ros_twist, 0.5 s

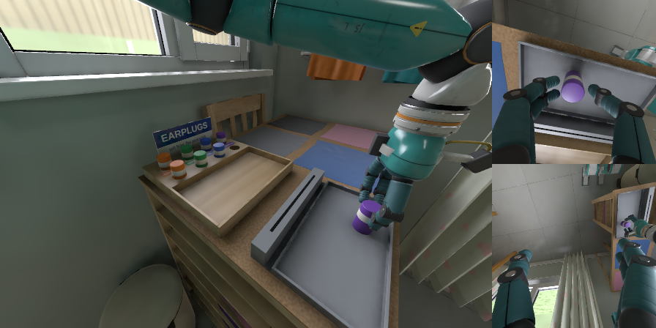R 428 -270 465, 0 0 -100, 0 100 0, 126, tips 0 -75 146, 12 74 147, -12 74 147. L 475 54 59, 0 0 -100, -95 -31 0, 43, tips 0 30 146, 12 -29 146, -12 -29 147. Base. Head 46 31. Camera 171 64 277, 59 61 -52, 72 -70 0

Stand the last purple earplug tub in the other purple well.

right_twist: {linear: {x: 0.000, y: 0.000, z: 0.000}, angular: {x: 0.00, y: 0.00, z: 0.00}}
right_gripper: {position: 0.126}
right_thumb: {thumb_x: 0.000, thumb_y: 0.000, thumb_z: 0.000}
right_index: {index_x: 0.000, index_y: 0.000, index_z: 0.000}
right_middle: {middle_x: 0.000, middle_y: 0.000, middle_z: 0.000}
left_twist: {linear: {x: 0.000, y: -0.001, z: -0.003}, angular: {x: 0.00, y: 0.00, z: 0.00}}
left_gripper: {position: 0.032}
left_thumb: {thumb_x: 0.000, thumb_y: -0.011, thumb_z: 0.000}
left_index: {index_x: 0.000, index_y: 0.010, index_z: 0.000}
left_middle: {middle_x: 0.000, middle_y: 0.010, middle_z: 0.000}
cmd_vel: {linear: {x: 0.000, y: 0.000}, angular: {z: 0.000}}
head: {pan: 0.00, tilt: 0.00}
